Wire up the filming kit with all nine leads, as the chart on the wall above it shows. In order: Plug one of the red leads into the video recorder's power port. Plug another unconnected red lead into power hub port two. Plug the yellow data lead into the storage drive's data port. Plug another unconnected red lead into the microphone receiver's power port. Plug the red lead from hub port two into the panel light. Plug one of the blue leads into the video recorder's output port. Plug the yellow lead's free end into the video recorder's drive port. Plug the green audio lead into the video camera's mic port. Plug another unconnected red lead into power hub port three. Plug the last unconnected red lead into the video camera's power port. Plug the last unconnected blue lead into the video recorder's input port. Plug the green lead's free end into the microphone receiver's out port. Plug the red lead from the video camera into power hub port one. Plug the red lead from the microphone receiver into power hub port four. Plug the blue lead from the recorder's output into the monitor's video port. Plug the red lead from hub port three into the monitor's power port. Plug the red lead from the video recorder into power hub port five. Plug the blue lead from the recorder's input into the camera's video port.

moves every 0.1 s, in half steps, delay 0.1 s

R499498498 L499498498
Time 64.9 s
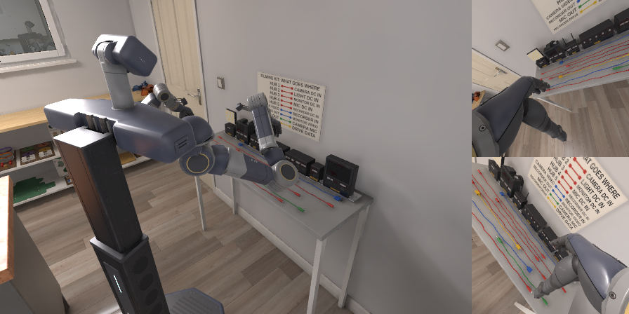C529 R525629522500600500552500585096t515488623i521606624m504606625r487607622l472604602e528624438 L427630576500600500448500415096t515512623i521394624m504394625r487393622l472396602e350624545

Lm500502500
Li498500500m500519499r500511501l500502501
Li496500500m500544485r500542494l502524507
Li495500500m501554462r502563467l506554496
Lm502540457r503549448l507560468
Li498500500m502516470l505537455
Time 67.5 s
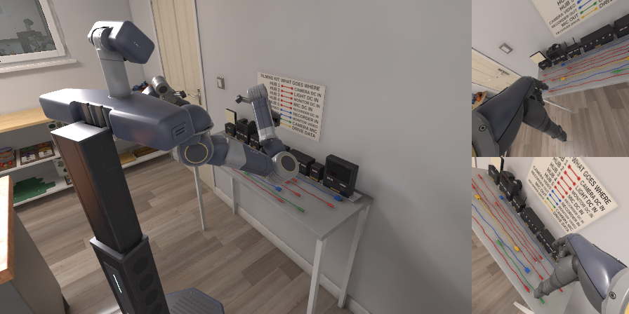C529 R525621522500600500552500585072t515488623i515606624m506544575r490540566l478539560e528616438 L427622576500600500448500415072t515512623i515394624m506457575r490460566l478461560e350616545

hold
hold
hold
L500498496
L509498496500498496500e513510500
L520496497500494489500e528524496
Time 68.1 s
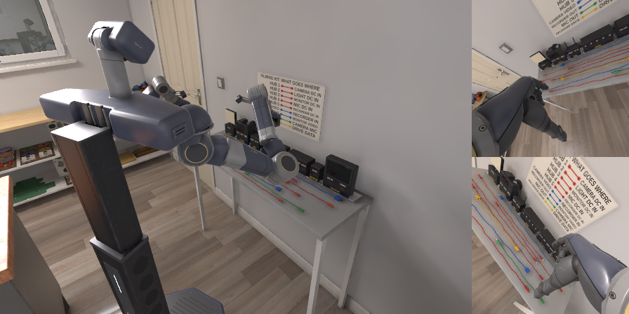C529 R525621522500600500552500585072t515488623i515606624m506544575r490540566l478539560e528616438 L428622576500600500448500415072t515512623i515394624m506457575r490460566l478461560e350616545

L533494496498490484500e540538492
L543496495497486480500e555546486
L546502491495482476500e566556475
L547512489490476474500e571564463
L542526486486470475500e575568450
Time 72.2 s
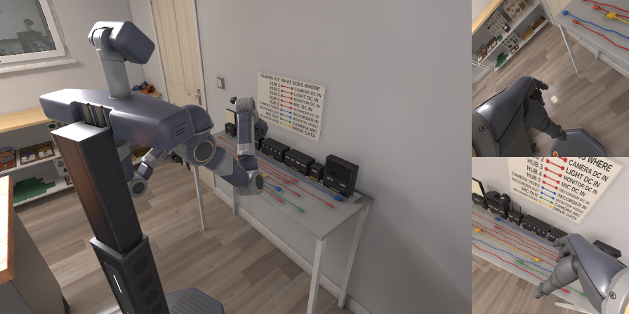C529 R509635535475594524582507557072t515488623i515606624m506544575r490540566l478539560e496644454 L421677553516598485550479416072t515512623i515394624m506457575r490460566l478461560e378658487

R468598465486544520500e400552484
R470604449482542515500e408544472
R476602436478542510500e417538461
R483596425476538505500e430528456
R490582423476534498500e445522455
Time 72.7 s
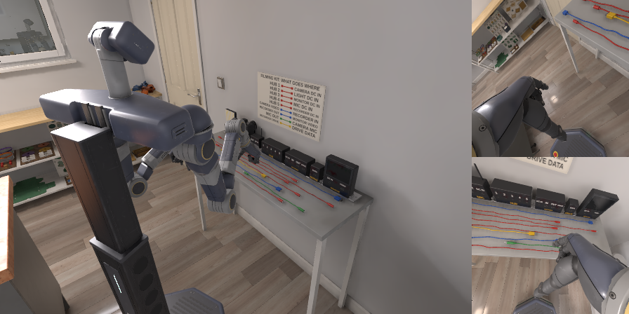C529 R502660522471594521595524521072t515488623i515606624m506544575r490540566l478539560e475654448 L421677553516598485550479416072t515512623i515394624m506457575r490460566l478461560e378658487

R495568425477528496500e459516458
R499552434481522494500e469510463
R500536449485516493500e479504472
R500522466490510495500
R500510483495506498500
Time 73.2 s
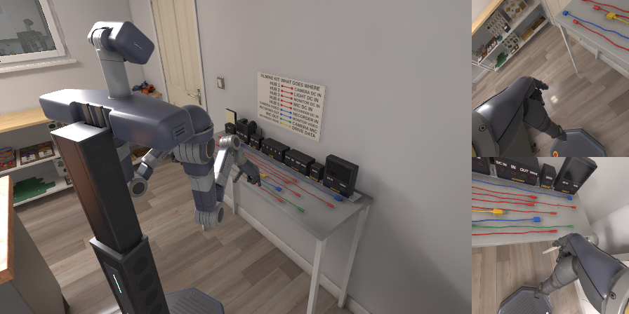C529 R502676505479597509598521496072t515488623i515606624m506544575r490540566l478539560e464658436 L421677553516598486550479416072t515512623i515394624m506457575r490460566l478461560e378658487

R500502494497502499500
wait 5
R497498499
hold
hold
R499498496
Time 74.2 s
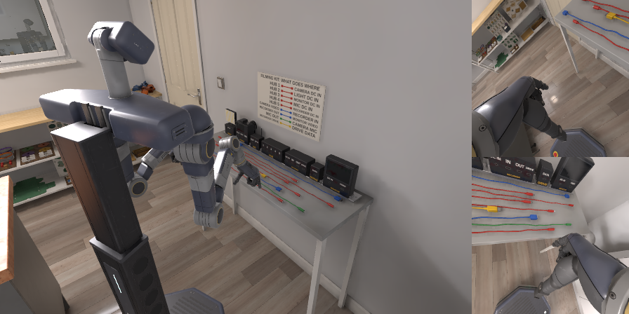C529 R502677503480598508598520494072t515488623i515606624m506544575r490540566l478539560e464658435 L421677553516598485550479416072t515512623i515394624m506457575r490460566l478461560e378658487

hold
B501500498
B503498491
R500500500 B507496481
B510494472
B514492463
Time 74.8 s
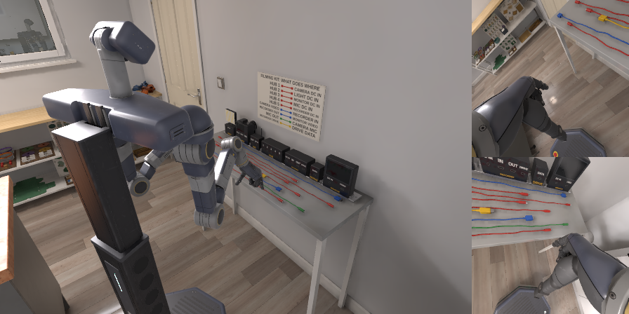C529 R506676500481598509597520490072t515488623i515606624m506544575r490540566l478539560e465658434 L427677553516598485546479414072t515512623i515394624m506457575r490460566l478461560e381658489

B517490454
B520488446
B521487439
B523485434
B525484429
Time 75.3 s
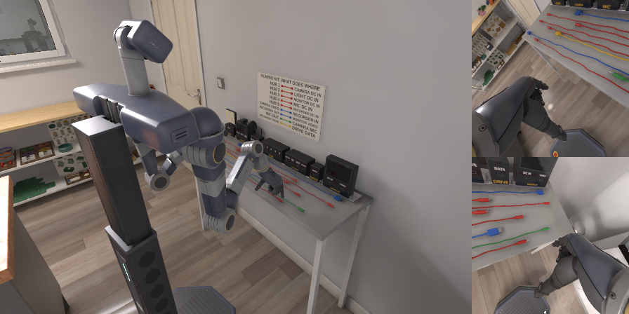C529 R528677484483598512594520471072t515488623i515606624m506544575r490540566l478539560e474658428 L461677551513598482528479406072t515512623i515394624m506457575r490460566l478461560e401658497

B527483425
B528482422
B528482420
L499498496 B528482420
B528482422
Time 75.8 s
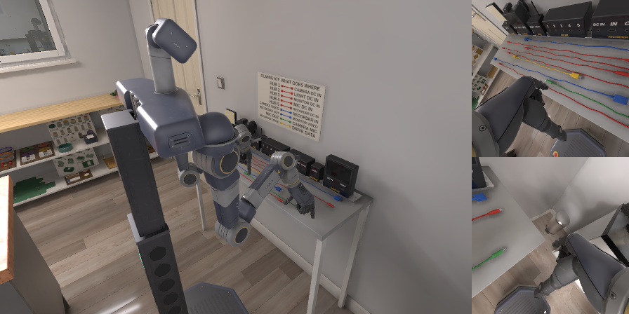C529 R553677453487598517581521445072t515488623i515606624m506544575r490540566l478539560e485658415 L509677537507598479500479402072t515512623i515394624m506457575r490460566l478461560e435658502

B527482424
B526484427
B524485432
B522486438
B520488444
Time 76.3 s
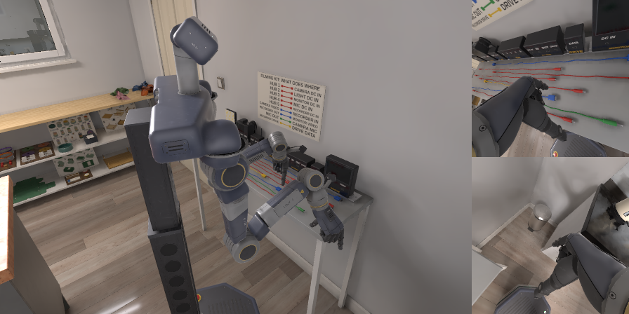C529 R568677418492598520563521425072t515488623i515606624m506544575r490540566l478539560e491658400 L548677510501598478473479406072t515512623i515394624m506457575r490460566l478461560e468658498

B517490452
B514491460
B511493469
B508496479
B504498488
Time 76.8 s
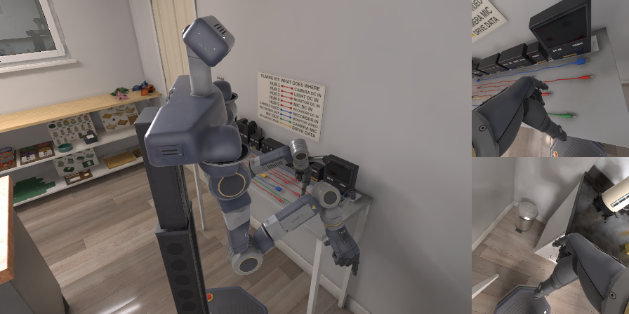C529 R571677396495598521550521416072t515488623i515606624m506544575r490540566l478539560e493658390 L567677490497598478459479411072t515512623i515394624m506457575r490460566l478461560e487658490

hold
hold
hold
hold
hold
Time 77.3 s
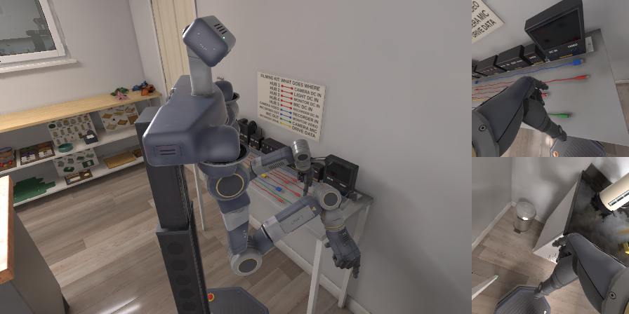C529 R571676395496598521549520415072t515488623i515606624m506544575r490540566l478539560e493658389 L567677489497598478457479412072t515512623i515394624m506457575r490460566l478461560e490658489

Rt500503501i500497501 L494500517502504499500t500497501i500503501
Rt500511502i500489502 L487498539504510499500t500489502i500511502
Rt500511501i500489501 L475498571507518495500t500489501i500511501
Rt500512500i500487497 L467500600508524493500t500488500i500513497
Rt500509496i500489491 L464500616510528492500t500491496i500511491
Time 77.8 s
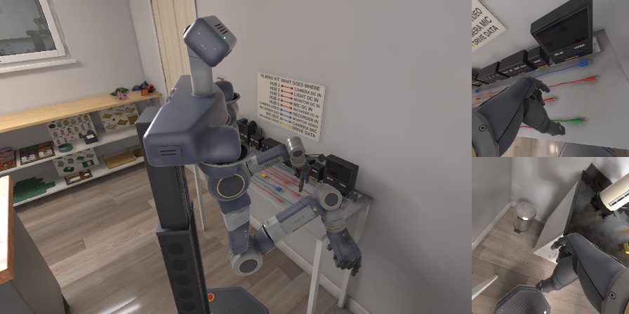C529 R571677395496598521549521415055t515499625i515594625m506544575r490540566l478539560e493658389 L564677501497598482448483416055t515501625i515406625m506457575r490460566l478461560e484659490

Rt500510491i501486483 L464498620512528491500t500490491i501514483
Rt501512483i501489486 L464498620511528489500t501488483i501511486
Ri501490492 L463502618511528489500i501510492
Rt501510491i501491498 L466516609510526492500t501490491i501509498
Rt500510497i501488500 L472534592508524493500t500490497i501512500
